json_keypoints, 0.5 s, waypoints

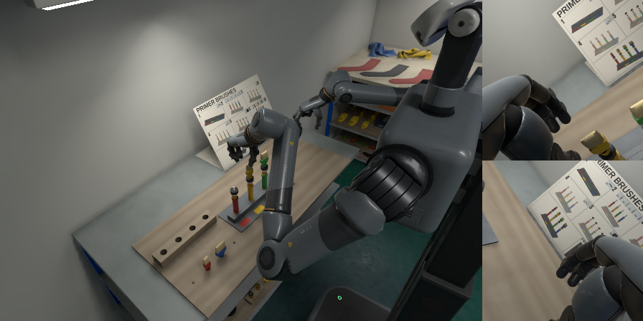R 476 -312 173, 1 0 -100, 94 35 0, 55, tips 16 10 124, 27 82 124, 6 82 124, -13 40 67. L 515 85 246, 2 -2 -100, -99 11 -2, 34, tips 17 -21 123, 26 -72 124, 6 -71 124, -13 -41 62. Camera 37 711 875, 48 -61 -63, -81 -58 -6
{"right": {"points": [475.1, -311.6, 293.4, 440.4, -324.9, 173.2, 511.1, -298.9, 173.6], "thumb": [16.5, 10.5, 123.6], "index": [26.8, 82.4, 124.5], "middle": [5.6, 82.3, 124.4], "ring": [-13.1, 40.0, 66.6]}, "left": {"points": [511.8, 87.0, 366.4, 487.4, 88.1, 245.8, 541.6, 82.4, 247.1], "thumb": [16.6, -20.8, 123.1], "index": [25.8, -72.2, 124.2], "middle": [5.6, -71.4, 124.3], "ring": [-13.3, -41.3, 62.2]}}

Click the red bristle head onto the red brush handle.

{"right": {"points": [475.1, -310.4, 293.6, 440.6, -324.0, 173.5, 510.9, -298.0, 173.8], "thumb": [16.5, 11.4, 123.9], "index": [26.4, 82.4, 124.5], "middle": [5.6, 82.6, 124.5], "ring": [-13.2, 39.8, 66.6]}, "left": {"points": [500.0, 263.2, 272.4, 473.9, 264.3, 152.1, 528.1, 258.6, 152.6], "thumb": [16.7, -21.3, 123.1], "index": [25.7, -72.2, 124.6], "middle": [5.6, -72.3, 124.1], "ring": [-13.2, -40.5, 66.5]}}
